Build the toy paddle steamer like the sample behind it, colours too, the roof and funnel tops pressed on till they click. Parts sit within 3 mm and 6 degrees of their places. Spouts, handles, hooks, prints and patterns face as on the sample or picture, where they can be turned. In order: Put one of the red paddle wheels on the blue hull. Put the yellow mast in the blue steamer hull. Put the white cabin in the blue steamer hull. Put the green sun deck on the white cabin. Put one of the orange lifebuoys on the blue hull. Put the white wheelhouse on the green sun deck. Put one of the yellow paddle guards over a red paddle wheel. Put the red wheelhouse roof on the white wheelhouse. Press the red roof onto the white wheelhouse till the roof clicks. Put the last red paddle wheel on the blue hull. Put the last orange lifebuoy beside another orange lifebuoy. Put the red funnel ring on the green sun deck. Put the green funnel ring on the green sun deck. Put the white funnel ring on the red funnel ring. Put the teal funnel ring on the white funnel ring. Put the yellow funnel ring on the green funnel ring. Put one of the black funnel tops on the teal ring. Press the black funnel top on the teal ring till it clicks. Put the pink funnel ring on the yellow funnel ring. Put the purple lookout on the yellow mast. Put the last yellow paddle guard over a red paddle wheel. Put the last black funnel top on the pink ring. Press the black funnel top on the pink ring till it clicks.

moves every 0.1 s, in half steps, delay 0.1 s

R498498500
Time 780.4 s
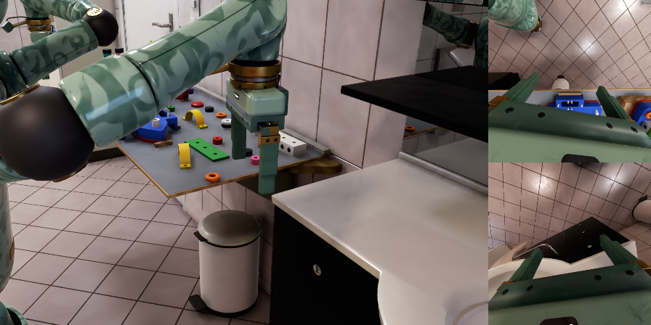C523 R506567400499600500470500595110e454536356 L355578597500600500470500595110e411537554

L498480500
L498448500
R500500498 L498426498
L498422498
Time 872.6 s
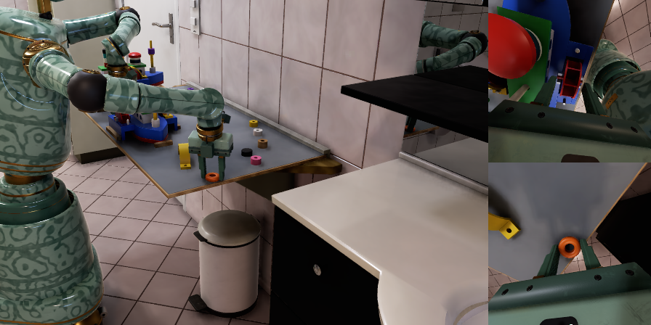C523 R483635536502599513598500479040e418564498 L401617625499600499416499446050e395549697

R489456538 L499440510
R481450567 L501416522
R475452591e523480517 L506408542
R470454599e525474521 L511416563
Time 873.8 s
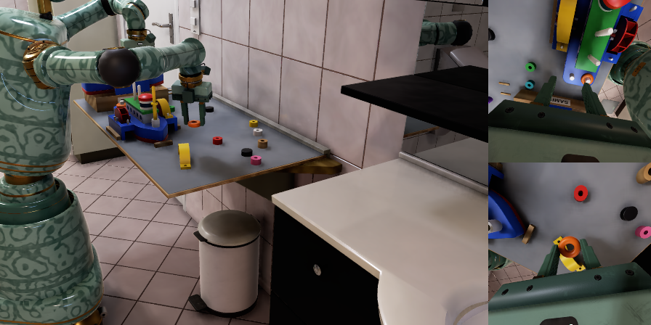C523 R464611589503599512598500479040e435551517 L413594669499600498415499447050e369538729

R447468596 L547512600
R445468593 L551512600
R442468591502502502500 L555512599
R440468591 L558510597
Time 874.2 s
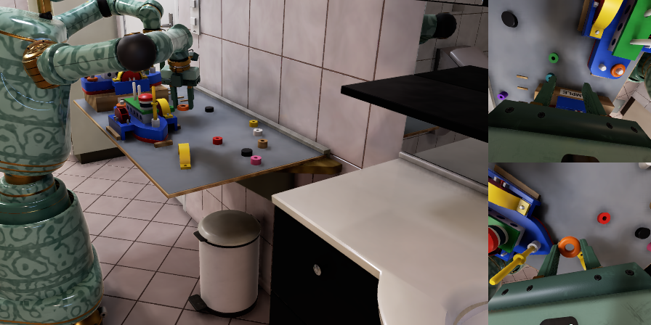C523 R452603611503599512598500478040e442546533 L424597692499600498415498447050e364540734

R438470592 L557510591
R436470590e514472587 L556512581
R434474586e507470592 L548510566
R431476585e503478594 L535506546502498498500
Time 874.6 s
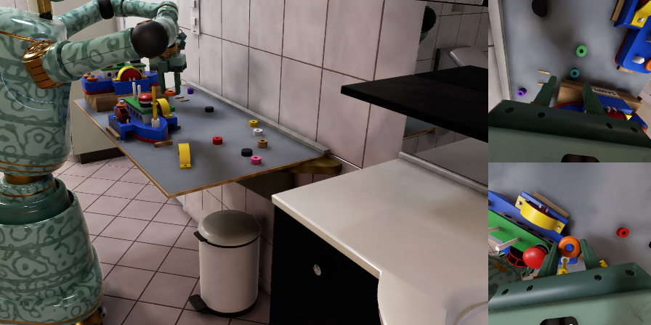C523 R441598628503599513597500477040e445540552 L434600708499600498415498447050e366542733

R427478585e498480595 L520502525
R427484583e493486594
R425490582 L502498502
R421504580
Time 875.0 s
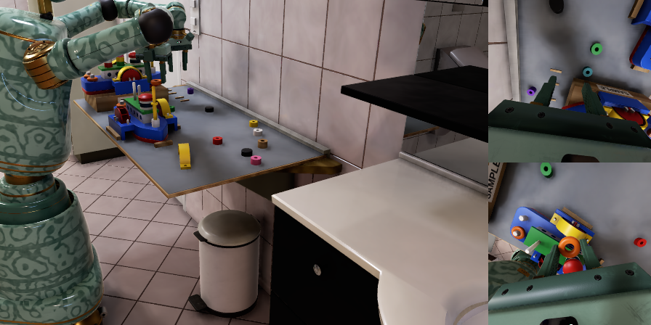C523 R426594646503599512597500477040e443536572 L438600713500600498416499446050e368543732

R422518578
R424534574
R432548562
R446562548
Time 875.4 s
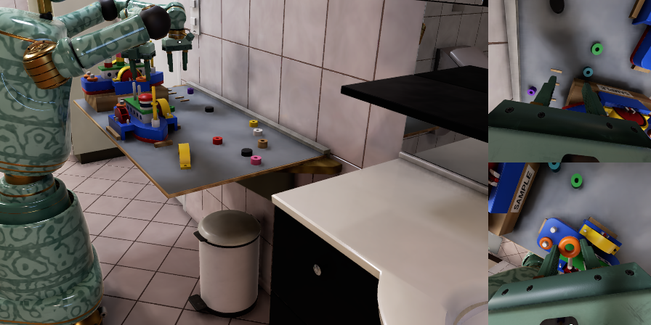C523 R408601664503599512597499477040e438539592 L438600713500600499416499446050e368543732

R468564529
R488552512
R498534502
hold
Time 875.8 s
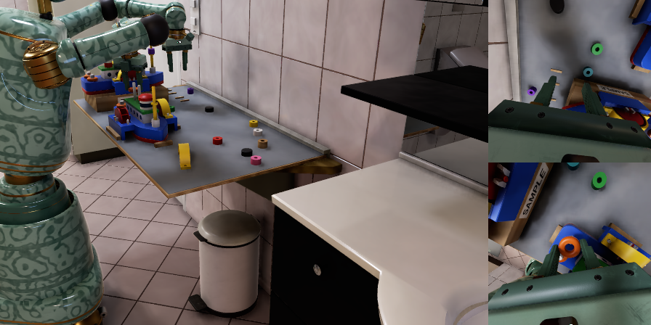C523 R404611668503599513597500477040e437546599 L438600713500600499416499446050e368543732

hold
hold
hold
hold
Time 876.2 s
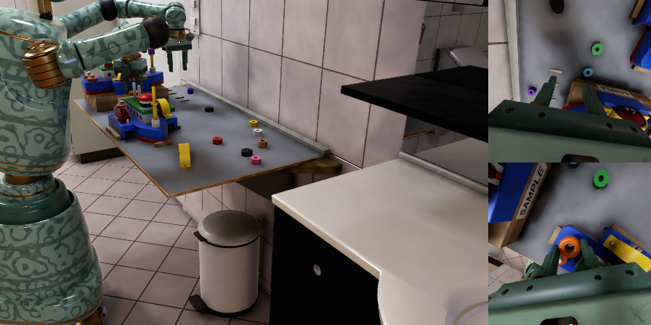C523 R404612667503599513597500478040e437546599 L438600713500600499416499446050e368543732

hold
hold
hold
hold
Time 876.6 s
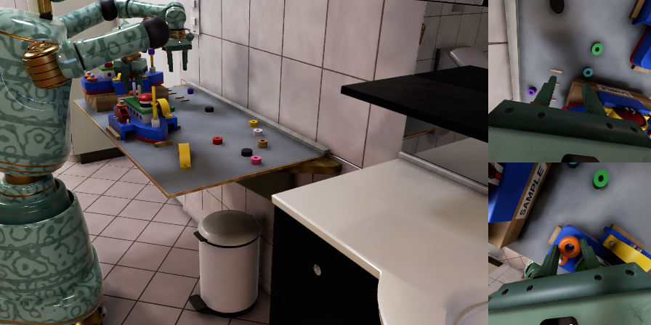C523 R404612667503599513597500478040e437546599 L438600713500600499416499446050e368543732

hold
hold
R500510498
R500520498
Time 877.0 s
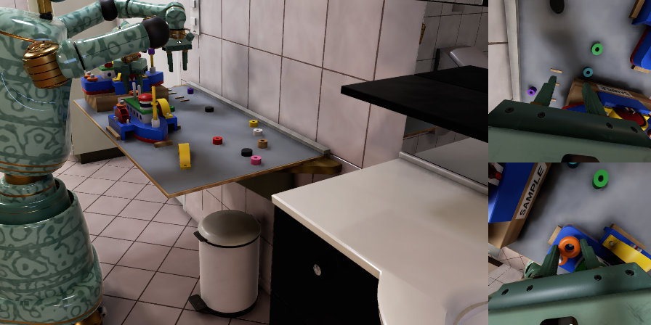C523 R404612668503599513597500478040e437546599 L438600713500600499416499446050e368543732

R500524498
R500520500
R498520500
R498522500
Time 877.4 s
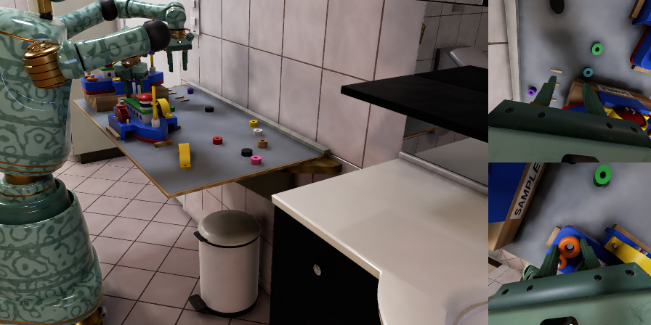C523 R404618667503599513597500477040e438549599 L438600713500600499416499446050e368543732

R500524498
R500524498
R498514498
R498504500
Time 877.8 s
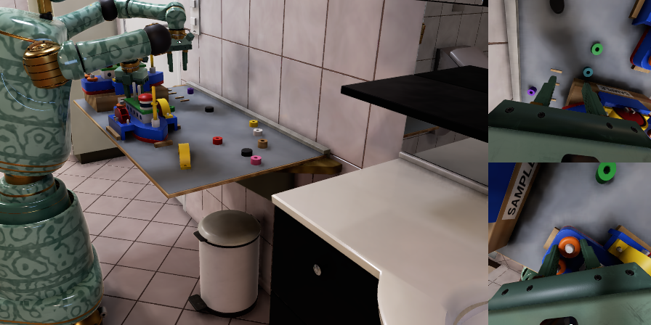C523 R404622667503599513597500478040e438552600 L438600713500600499416499446050e368543732

hold
hold
R500500500500500500510
R500500500500500500509
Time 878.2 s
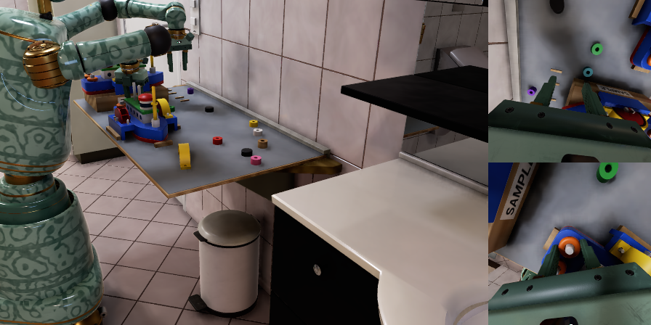C523 R404622667504599513597499478040e438552600 L438600713500600499416499446050e368543732

hold
R500484498
R502462498
R519444489500496500500
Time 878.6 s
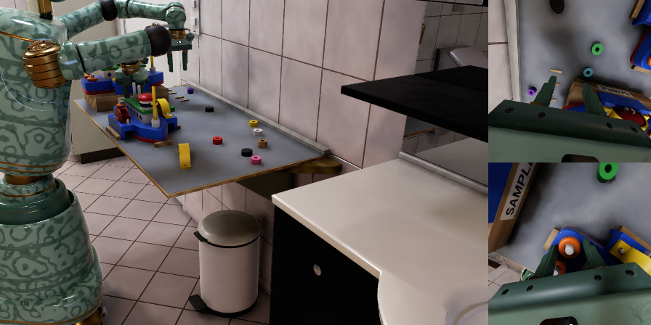C523 R404620667504599513597499478049e438550599 L438600713500600499416499446050e368543732

R543434478498492500500
R568440464496488501500 L497506492
R586456453496486501500 L495518480
R595474446496484501500 L491534465
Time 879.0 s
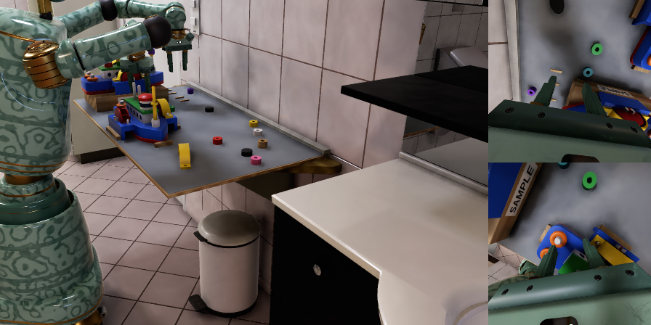C523 R415608662502599512599500484049e442543587 L438601712500600499416499446050e368544732

R597486442494484501500 L487548449
R594492440494484499500 L483558440
R592498438496482499500 L483562436
R590504435496482499500 L483560440
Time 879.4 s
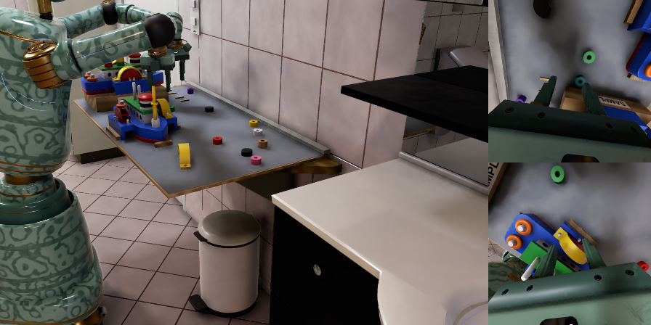C523 R435605650500600509600500496049e445542572 L435612702500600499416499446050e370549732

R589514431494484499500 L486552445500498502500
R585522431494484499500 L488540459
R583528430496484499500 L492528471500500500500
R581534428496484499500 L495516482
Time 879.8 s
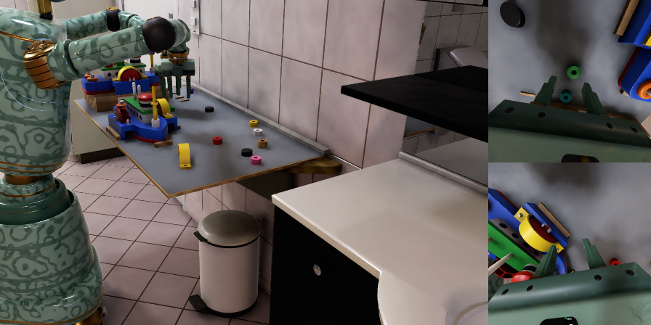C523 R454609635499600506600500508049e447544560 L433622692499600499417499445050e373554731

R576538426494484499500
R574538425494484499500
R572536423496484499500
R568534424496484499500 L498498500
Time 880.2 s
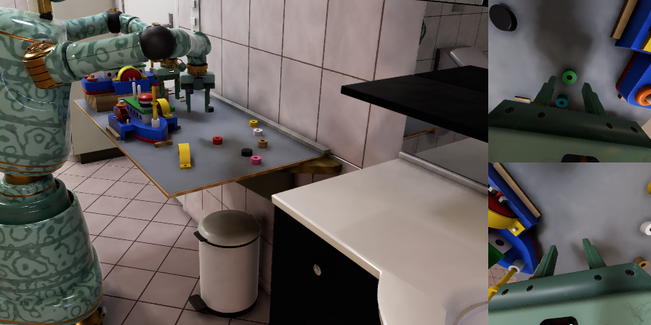C523 R470617619499600502598501520049e447548550 L433624690500600499416499445050e374555730

R562534428496486499500
R548526443498488498500
R532518459498492498500
R517508475498496498500
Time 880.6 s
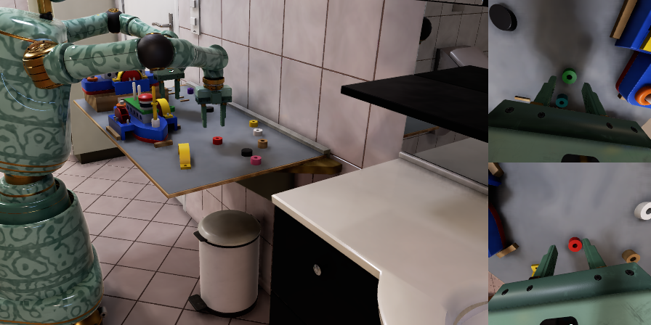C523 R482623606499600500596501529049e447551545 L433624690500600499416499445050e373555730

R507502491
hold
hold
hold
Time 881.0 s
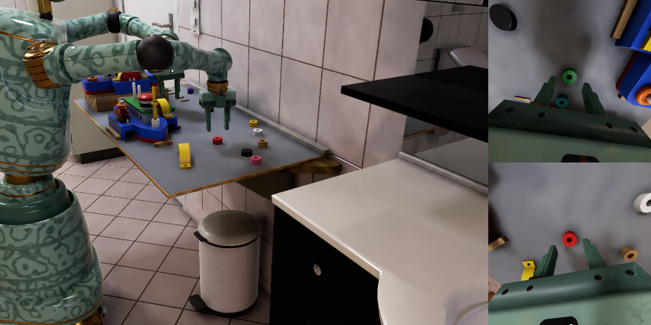C523 R483624604499600499595501530049e447552545 L432624690500600499416499445050e373554730

hold
hold
R498498500
hold
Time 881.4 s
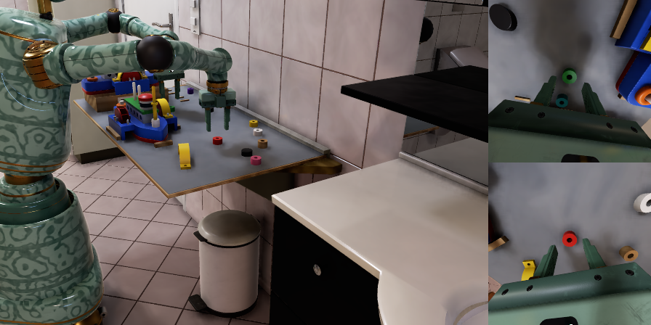C523 R483624604500600499595501530049e447551545 L432624690500600499416499445050e373554730

hold
R498500500
hold
hold
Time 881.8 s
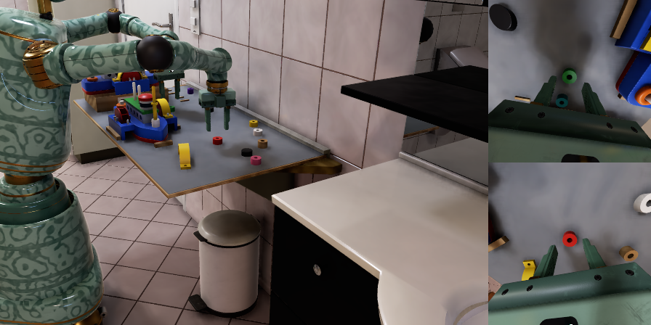C523 R483624604500600499595501530049e447552545 L432624690500600499416499445050e373554730

hold
R498514498 L498516500
R500530498500500498500 L500532500
R500540498 L500540500
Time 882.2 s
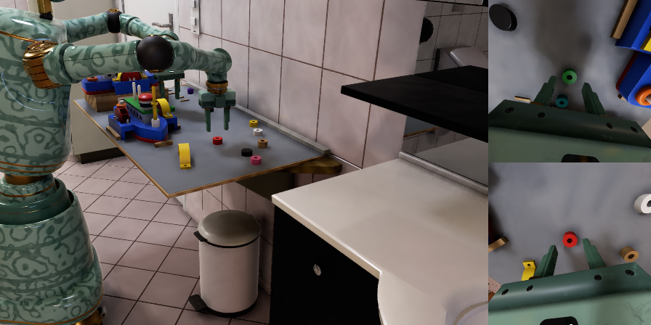C523 R483627604500600499595501530049e447553545 L432626690499600499416499445050e374556730

R500536500 L500536500
R498530500 L498530500
R498522500 L498522500
R498512498 L498512498
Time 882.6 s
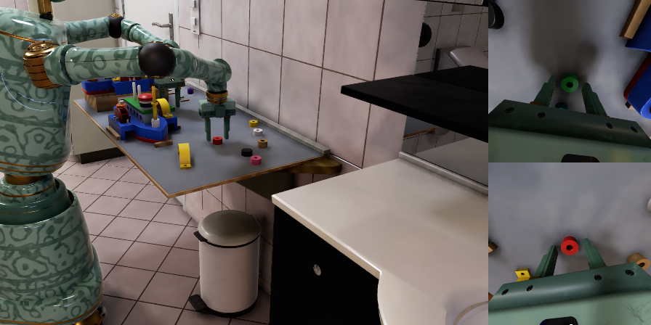C523 R483634604500600499595500530049e447557546 L432633690499600499416499445050e375560730

hold
L500498500
hold
R500498500
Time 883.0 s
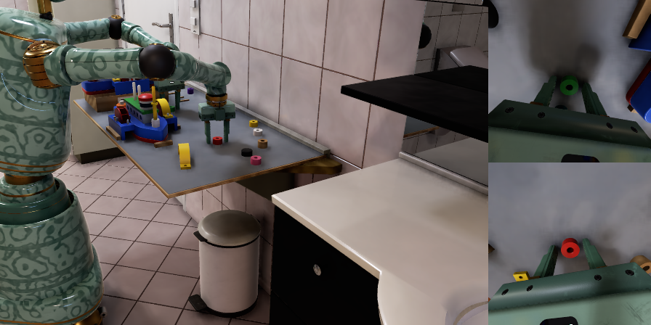C523 R483635604500600499595500530049e447557545 L433634690500600499416499445050e375561730

hold
L498498498502500500500
hold
hold
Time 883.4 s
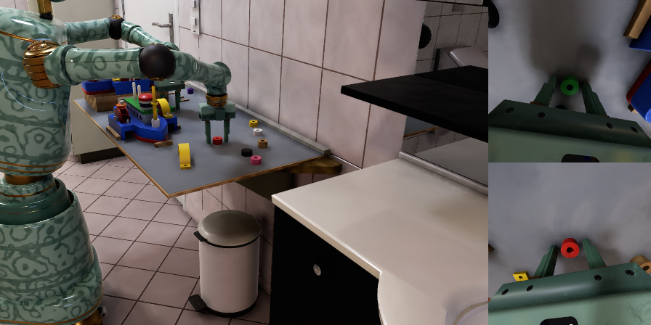C523 R483635604500600499595500530049e447557545 L432634690500600500416500445050e375560730

hold
hold
hold
R498498500500500500479
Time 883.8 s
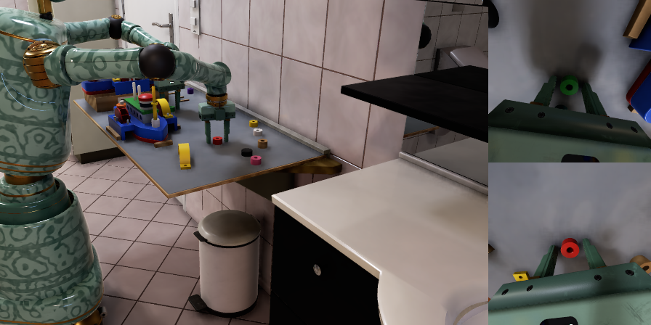C523 R483635604500600499595500530049e447557545 L432634690500600500416500445050e375560730

hold
hold
hold
R498496500
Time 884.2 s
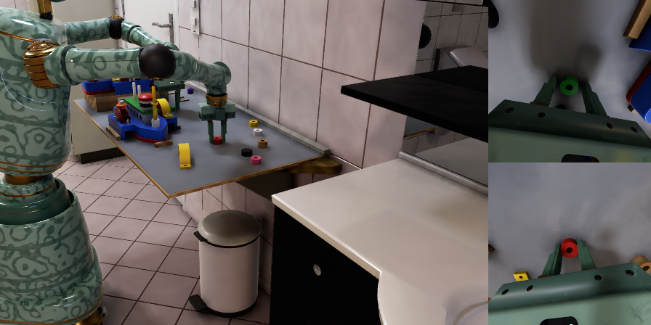C523 R483635604500600499595500530029e447557546 L432634690500600500416500445050e375560730

R490482503
R479462511500498500500
R459446524500496500500
R436438535500494500500
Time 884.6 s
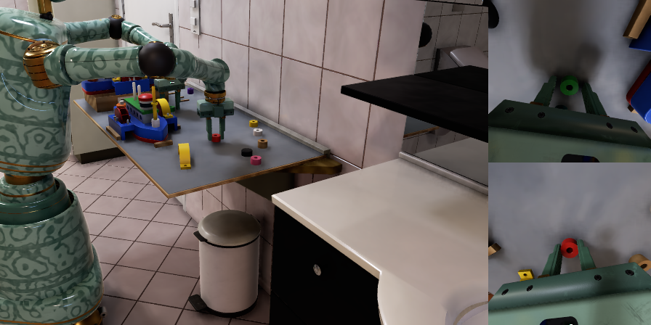C523 R480630605500600499595500531029e447553545 L432634690499600500416500445050e375560730

R423436543500492500500
R420436546500492500500
R418436548500492500500
R418438546500492502500
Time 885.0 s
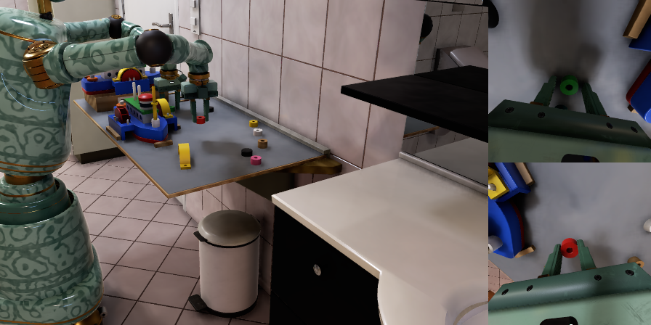C523 R465617615501600499593499536029e446545548 L432634690499600500416500445050e375560730

R418438546500492502500
R418440546500494502500
R416442548500494500500e492460544
R414444549500492500500e489460548
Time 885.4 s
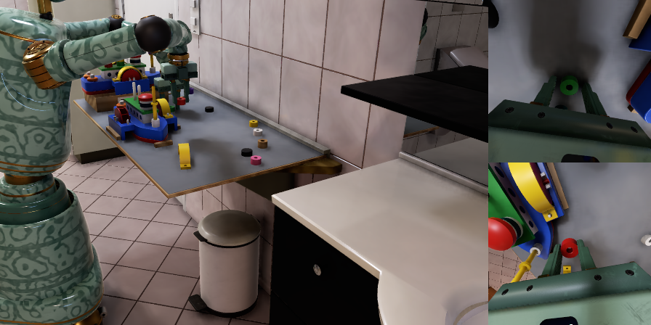C523 R448604625501600499591499541029e444537555 L432634690499600500416500445050e375560730

R412450551500490502500e487462550
R410458551500492502500e488474560 L500500500
R409470554500492502500e487480566
R407478554500490502500
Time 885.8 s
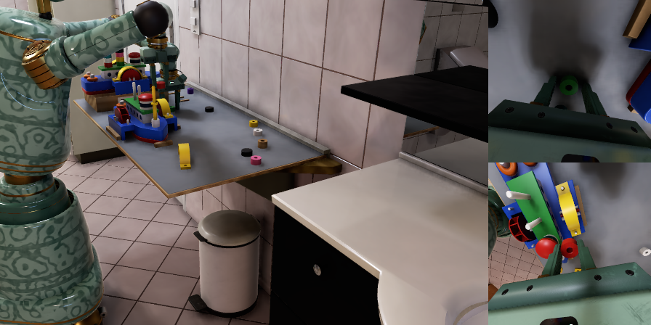C523 R430594636501600499589499546029e442531567 L433635690499600500416500445050e375560730

R410486549500490502500
R420490546502492502500
R440494535
R459496522500498500500
